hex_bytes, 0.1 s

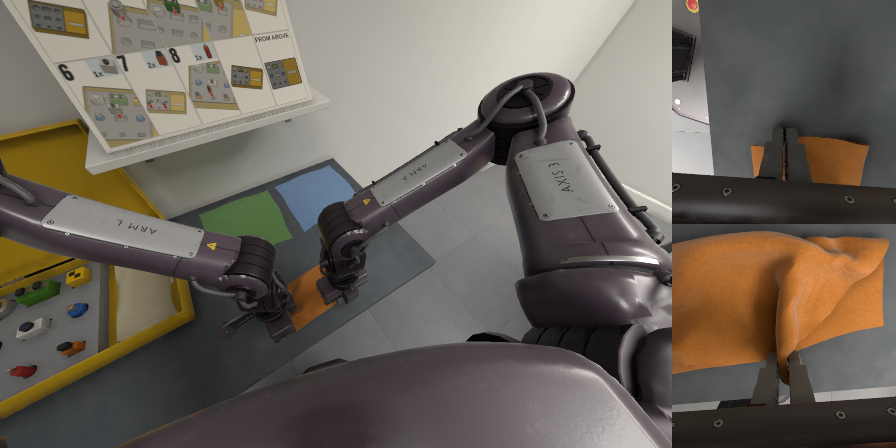R 14 577 209, 0 100 0, 86 0 51, 9. L -130 585 147, 0 100 0, -51 0 86, 3. Base. Head -15 52. Camera 599, 0 79 61, 100 0 0

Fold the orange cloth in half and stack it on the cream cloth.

8158217C4800800800F0A8058137C0800800800F5E800800800800800
